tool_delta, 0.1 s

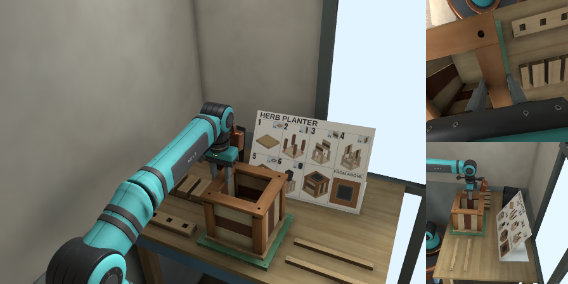R -33 757 963, 0 100 0, -87 0 49, 37. Camera 958, -4 54 84, 100 8 0

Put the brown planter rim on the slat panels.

R500500506501500500463
